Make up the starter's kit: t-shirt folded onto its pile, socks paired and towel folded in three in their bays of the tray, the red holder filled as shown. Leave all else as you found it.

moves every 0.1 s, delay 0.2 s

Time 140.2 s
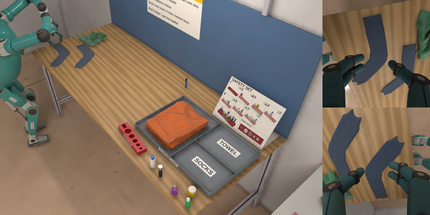C543 R286823805513599506410514459049t500466646i512533647m488533647e296766729 L267823848513599506590486541049t500534646i512467647m488467647e214769904

hold
B500501500
hold
hold
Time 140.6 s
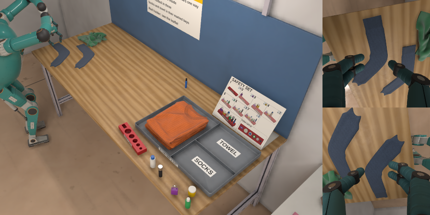C543 R286823806513599506410514459049t500466646i512533647m488533647e295766730 L266823849513599505590486541049t500534646i512467647m488467647e213769905

hold
hold
R500501499500499500500i500499500 L500501501500503500500
R499503498500497500500t500501500m500499500 L500503502500506501500t500499500i500501500m500501500
R498505497499495501500 L500505504500508501500
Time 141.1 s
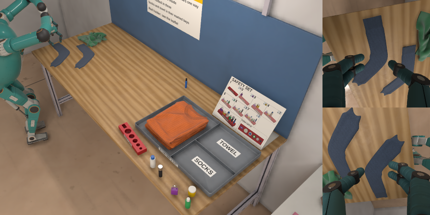C543 R286823806513599506410514459049t500466646i512533647m488533647e295766730 L266823849513599506590486541049t500534646i512467647m488467647e213769905

R497506495499494501500 L501506505500511501500
R497507495499493501500t500501500i500498500m500499500 L501507505501513501500t500496499i500504499m500503499
R497507495499492501500i500499500 L500507505501513502500t500499500i500501500m500501500
R497507495499492501500t500505499i500496499m500496499 L500507506500513502500t500496500i500503500m500503500
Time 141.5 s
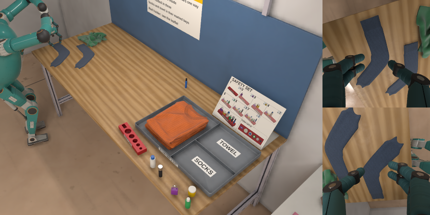C543 R285825805512599506413513453048t500467646i512532647m488532647e295767729 L266825850512599504595487530048t500533646i512468647m488468647e212771906

R497507495499493501500t500502500i500498500m500498500 L500507506500513502500t500499500i500501500m500501500
R497507495499493501500t500504499i500497499m500497499 L500508505500513501500t500497500i500503500m500502500
R497507494499492501500t500501500i500499500m500500501 L501507505500514501500t500499500i500501500m500501500
R497507495499492501500i500499500m500499500 L501507506501514502500t500496500i500503500m500503500
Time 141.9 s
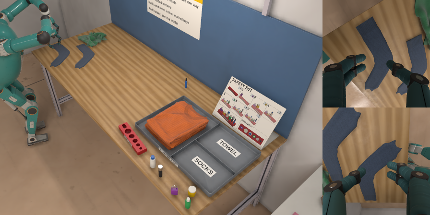C543 R283828803509599505419511443042t500470645i512530647m488530646e295769727 L266828853510599503599490510043t500530645i512471647m488470646e211774908

R497507495499493501500i500501500m500501500 L501507506501513502500t500500501i500501500m500499500
R497507495499493501500t500503499i500498499m500497499 L501507505500513501500t500497500i500503500m500502500
R497507495499492501500t500501500i500498500m500498500 L500507505500513501500t500499500i500501500m500501500
R497507495499492501500t500503500m500498500 L500508506500513501500t500500499m500502500
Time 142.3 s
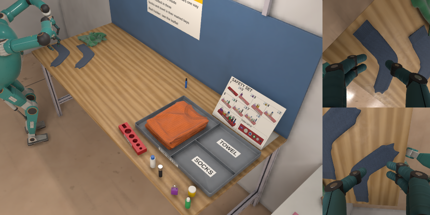C543 R282831800507600504426508433041t500471645i512529646m488529647e296771725 L267831855508600501599492489038t500527645i512473646m488472646e210776909

R497507494499493501500t500501501i500498501m500498501 L501507506500513502500t500499500m500499500
R497507494499493502500t500502500i500499500m500498500 L501507506501513502500t500501500m500501500
R497507495499492502500t500506499i500496499m500495499 L500507505501513501500t500499500i500501500m500502500
R497507495499492501500t500502500i500499500m500499500 L500507505500514501500t500497500i500502500
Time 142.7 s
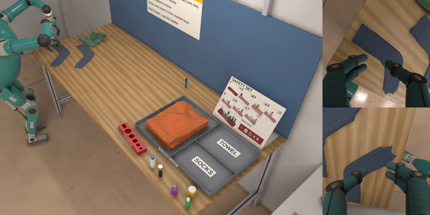C543 R281834798505600503434506425036t500474645i512527646m488527646e296773723 L267834858506600500595494469037t500527645i512474646m488473646e209779910

R497507495499493501500t500500501i500498500m500499500 L501507505500514502500t500498500m500502500e499501501
R497507495499493501500t500498501 L501508505500513502500t500498500i500502500
R497507495499493501500t500499500i500498500m500499500 L500507505501513501500t500495498i500505499m500504499
R497508495499492501500 L500507506501513501500t500499500i500501500m500501500
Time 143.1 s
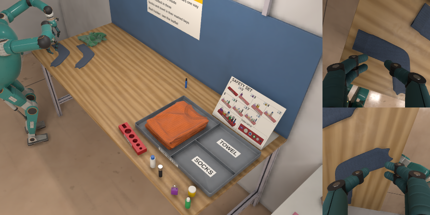C543 R279838796503600502443503418031t500476645i512525646m488524646e296775722 L267838860504600499586496450033t500525645i512475646m488475646e209780911

R497508495500492501500t500501499i500498500m500498500 L500507506500513502500t500496499i500502499m500503499
R497507495500493501500t500504499 L501507505500512502500t500501501i500500501m500499501
R498505495499494501500t500501500e499498499 L501506504500511501500t500498500i500502500m500502500
R498504497499496500500t500502500i500499500m500498500e500499499 L500505503500508501500t500501501i500499501m500499501
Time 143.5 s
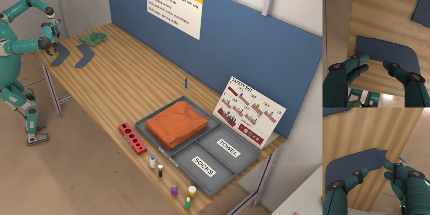C543 R278841794501600501453502412031t500476645i512523646m488524646e297777720 L267841862501600500575499434028t500522645i512478646m488477646e209782911

R498503498500497500500t500499500i500501500m500501500e500502499 L500503502501506500500i500500501m500501500
R499502499i500500501m500499500e500501500 L500501501501503500500i500499500
Rt500499500 Lt500501500m500501500
Ri500499500
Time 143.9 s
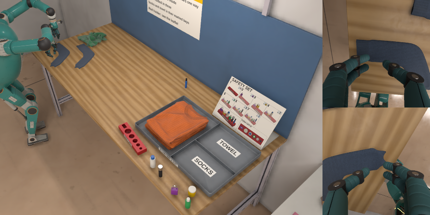C543 R277843792500600500460500409027t500478645i512522646m488522646e297777720 L267843864500600500565500424028t500522645i512478647m488477646e209783911

hold
L499501500
R500504501500499500500 L496504503
R499509503500497500500m500501500 L493507506500501500500
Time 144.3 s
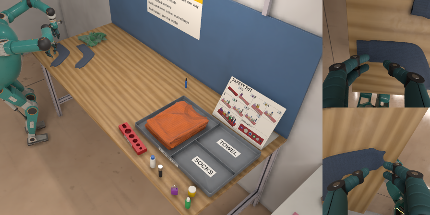C543 R277843792500600500460500408028t500477645i512522647m488522646e297777720 L267843864500600500565500424028t500523645i512478646m488478646e209783911

R498513505500496500500 L489512509
R498517505500495500500 L487516511500501500500
R498520504500495500500 L487519509499502500500
R498520504500495500500 L489520508
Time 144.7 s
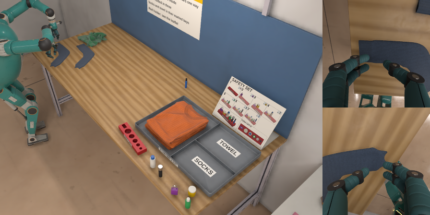C543 R277846793500600500463500407028t500477645i512522646m488522646e297779721 L264846866500600500564500423028t500523645i512478646m488478646e206784913

R498520503500496500500 L493521505500501500500
R499521501500497500500 L496522503
R500520500 L498522501500501500500
R500517500 L499520501
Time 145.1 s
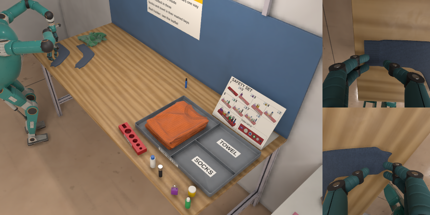C543 R276855795500600500470500405028t500477645i512522646m488522646e298785724 L260855870500600500563500422028t500523645i512478646m488478646e201788916

R499513500 L499516500
R500509500 L499511500e501502499
L500506500
R500501500
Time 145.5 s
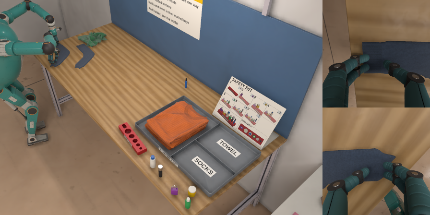C543 R276863795500600500471500404028t500477645i512522646m488522646e299789725 L259863870500600500562500421028t500523645i512478646m488478646e201792916

hold
hold
hold
hold
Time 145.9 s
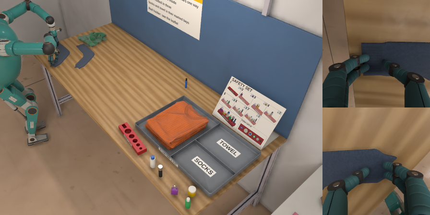C543 R276864795500600500471500404028t500477645i512522646m488522646e299790725 L259865870500600500562500422028t500523645i512478646m488478646e201792916

R500502500 L500502500
R500503500 L500503500
R500503500 L500503500
L500501500
hold
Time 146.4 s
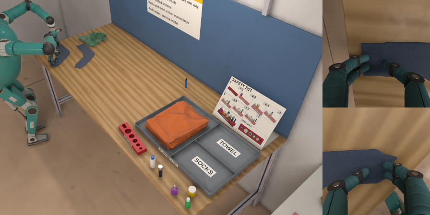C543 R276865795500600500471500404028t500477645i512522646m488522646e299790726 L259866870500600500562500422028t500523645i512478646m488478646e201793916

hold
R500502500 L500502500
R500503500 L500504500
R500503500
Li500500501
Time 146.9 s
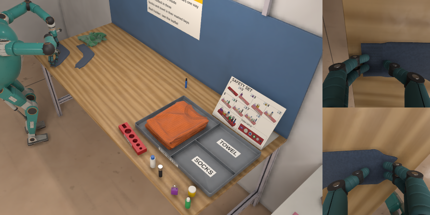C543 R276866795500600500471500404028t500477645i512522646m488522646e299791726 L259866870500600500562500422028t500523645i512478646m488478646e201793916

Rt500501500i500499500m500499500 Lm500500501
Rt500504499i500497499m500497499
hold
R500502500 L500504500t500501501
R500503500i500499500m500499500
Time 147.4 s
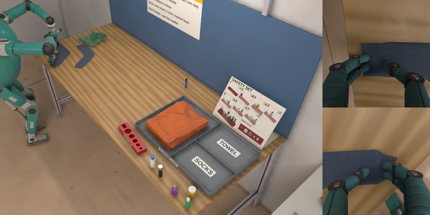C543 R276866795500600500471500404025t500478645i512520646m488521646e299791726 L259866870500600500562500422028t500523645i512478647m488478647e201793916

R500503500t500500501i500500501
Rt500499501m500501501
Rt500498501i500501501
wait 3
R500504500
hold
Lm500499500
hold
hold
R501505500 L500505500t500500499i500501500
R501505501t500501500i500499500m500499500 L501505499t500496499i500503499m500503500
R501505502t500505499i500496500m500496499 L501505498t500491497i500507498m500507498
R501505503t500509497i500492498m500492498 L502505498t500486495i500511497m500511497
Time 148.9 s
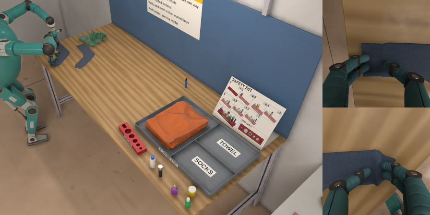C543 R276866795500600500471500404021t500480644i512518645m488520646e299791726 L259866870501600500562500422028t500522645i512478647m488478646e201793916

R501505502t500515494i500488496m500487496 Lt500481492i500515495m500514495
R501504501t500515494i500488496m500488496 L501503499t500484494i500512496m500512496
R501503502t500511496m500491498 L501502499i500509498m500509498
Rt500506498i500495499m500494499 L502501499t500494499
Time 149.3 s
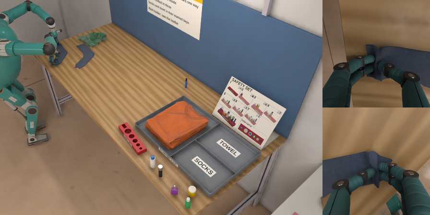C543 R276867796500600500471500404001t500491640i512509642m488510643e299792727 L260867869500600500562500421000t500507639i512491642m488490642e202793915

R501502502t500506499i500495500 L502501499t500495499
R501502502t500507498i500494499m500494499 L502501499
R501502502t500508497i500493498m500493498 L502502498t500494498m500506499
R501503502t500509496i500491497m500491497 Lt500493497i500508498m500507498
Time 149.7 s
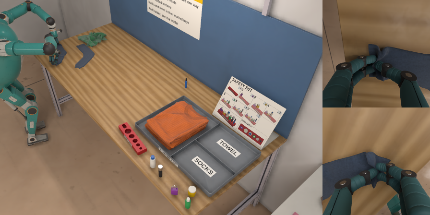C543 R276867797500600500471500404000t500494641i512507643m488508643e299792727 L260867869500600500562500422000t500505640i512492643m488492643e203794915

R501503502 L501502499t500492496m500508497
R501503502 L502502499i500509497m500508497
Rt500512494i500490496m500490496 Lt500489495i500510496m500510496
Lt500488494
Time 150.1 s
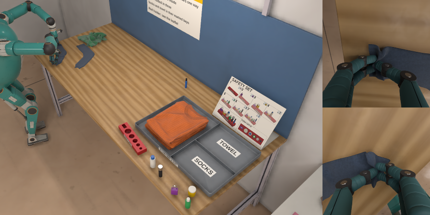C543 R276867798500600500471500404000t500494641i512506643m488507644e299792728 L261867868500600500562500422000t500505641i512493644m488492644e203794915

Li500511496m500510496
Rt500512494 Lt500488494m500511496
Rm500489496
Ri500489496 Li500511495
L500503500t500487493i500512495m500511495
Rt500513494
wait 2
R501499501i500489495m500488495 L500499500
R501494501i500488495 L501494499
R501488502t500514493 L502487500
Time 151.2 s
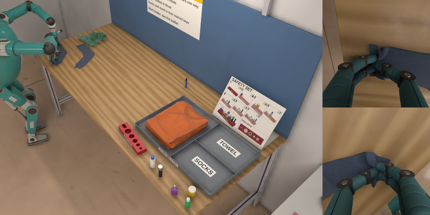C543 R277866798500600500471500404000t500494642i512506644m488507644e299792728 L261867868500600500562500422000t500505642i512494644m488493644e204794914

R501482502e499486502 L502482500m500511495
R502479502i500488495 L503480501
R503479502t500515492m500488494 L504479502
R506480503i500487494m500487494 L505480503
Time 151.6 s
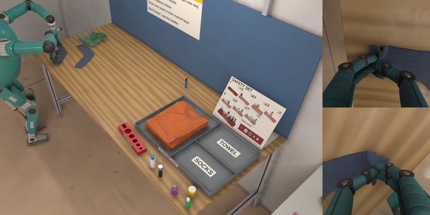C543 R277860799500600500471500404000t500494642i512506644m488506645e299788728 L262860868501600500562500421000t500505642i512494644m488493644e204791914

R508480504 L506479503
R508480504 L507479504
R508481504 L507480505
R509481504 L507481504
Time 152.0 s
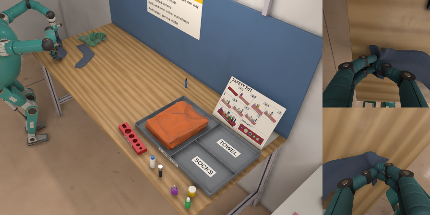C543 R280851800500600500471500404000t500494643i512506645m488506645e299783728 L264851869500600500562499421000t500505642i512494644m488493644e204787914

R510481503 L507481504
R510481502 L508481503
R510481503 L509482503
R511482502 L511482502e507490495
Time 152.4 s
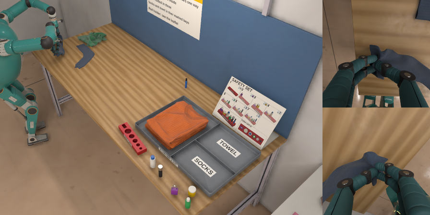C543 R284842801500600500471500404000t500494643i512506645m488506645e298779728 L267842871500600500562500422000t500505642i512494644m488493644e205784913

R512483502 L511483502
R512484502 L511484501
R510485502 L511486501
R508489501500500499500 L509489501
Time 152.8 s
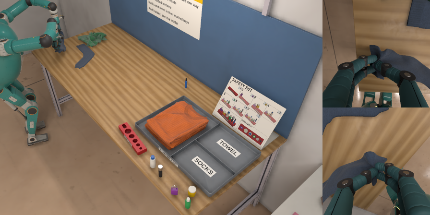C543 R288834802500600500471500404000t500494643i512506645m488506645e297776728 L272834872500600500562500421000t500505642i512494644m488493644e207780911

R506493500 L506493500
L502496500
hold
hold
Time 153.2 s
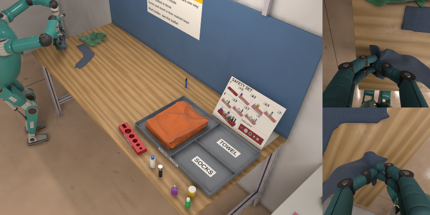C543 R292830803500600500471500404000t500494643i512506645m488506645e297774728 L275830872500600500562500421000t500505642i512494644m488493644e210778910

hold
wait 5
R506500499 L507501499
R512500498 L513501498501499499500
R519501496501499499500e499498494 L520500497501499498500
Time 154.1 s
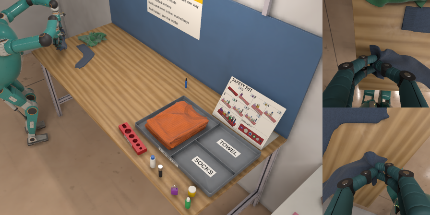C543 R292830803500600500471500404000t500494643i512506645m488506645e297774728 L275830872500600500562500421000t500505642i512494644m488493644e210778910

R523501494501499498500 L525500496501500497500
R525500494501500498500 L527500495501500497500
R526500495501500498500 L527500495501500497500
R526500495500500497500 L527500496501500497500
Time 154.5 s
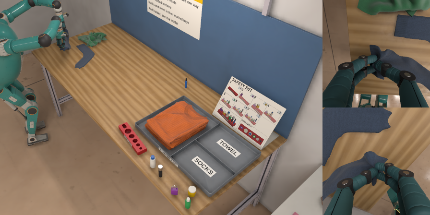C543 R300830801502600501472501404000t500494643i512506645m488506645e297774726 L285830870503600501562499422000t500505642i512494644m488493644e216779906

R525501495500499497500 L526501496501499497500
R523501495501499498500 L525501496501499496500
R522501495501500498500 L524500496501500496500
R522500496501500498500 L523500496501500497500
